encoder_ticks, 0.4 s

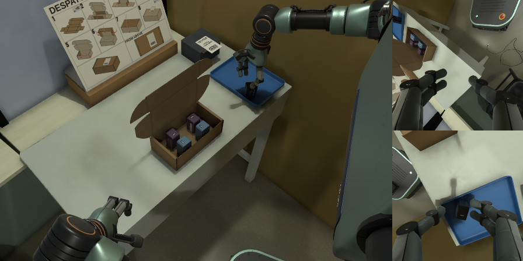R joints -15 56 86 59 -68 39, 365 -537 114, 8 3 -100, 73 -68 3, 45, tips 0 -32 145, 12 31 147, -12 30 146. L joints 10 0 105 31 -107 -70, 475 123 230, 8 -48 -87, -13 86 -49, 40, tips 0 29 145, 12 -28 146, -12 -28 146. Torso joints 831. Base. Camera 238 318 926, 20 -57 -80, -93 -37 3
1872,2682,3032,2719,1272,2491,45,0,-32,145,12,31,147,-12,30,146,2163,2048,3239,2395,829,1247,40,0,29,145,12,-28,146,-12,-28,146,831,0,0,2048

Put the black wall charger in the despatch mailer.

1878,2679,2940,2761,1319,2581,46,0,-31,145,12,31,147,-12,30,146,2163,2049,3238,2395,829,1247,39,0,29,145,12,-27,146,-12,-27,146,831,0,0,2048
